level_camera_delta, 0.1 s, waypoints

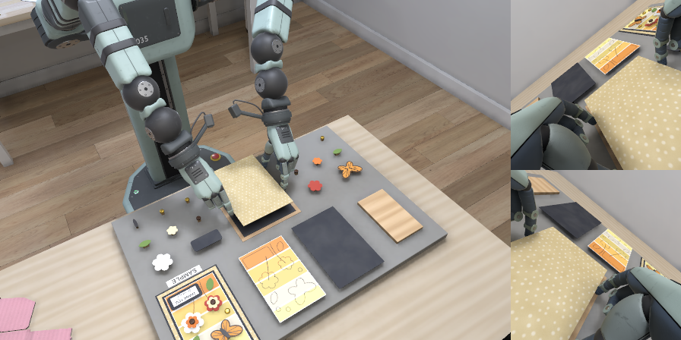R -105 670 546, 21 97 13, 51 0 -86, 47, tips 12 -1 105, 13 80 105, 5 37 61, -9 34 55. L 9 671 613, -22 97 -13, -51 -1 86, 47, tips 12 2 105, 13 -80 105, 5 -36 62, -9 -34 55. Base. Camera 1516, -4 73 68, 100 5 0

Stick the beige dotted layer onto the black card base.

R501506497500501500499t501501500i500499500m501500501r500500500 L499505499500500500501t500500500i501500500m501500501r500500500 B500500500
